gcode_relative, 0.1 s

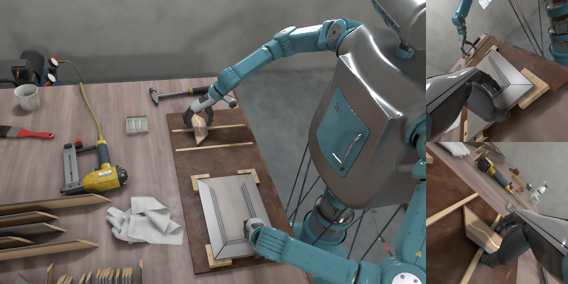R 464 -377 837, 1 0 -100, 100 1 1, 66, tips 15 7 124, 21 87 125, 4 88 125. L 392 172 842, 0 -1 -100, 0 100 -1, 49, tips 15 -15 124, 21 -79 126, 4 -80 125. Base. Camera 684 663 1784, -19 -69 -70, -98 19 8

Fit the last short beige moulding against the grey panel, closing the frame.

T1 G91 G1 X0.0 Y0.0 Z0.0 A0.0 B0.0 C0.0 S52.6
T1 M100 (middle) 0.0 -1.6 0.0
T2 G91 G1 X0.0 Y0.0 Z0.0 A0.0 B0.0 C0.0 S35.6
T2 M100 (thumb) -0.5 6.0 0.5
T2 M100 (index) 0.5 -4.5 0.5
T2 M100 (middle) 0.0 -2.0 0.0
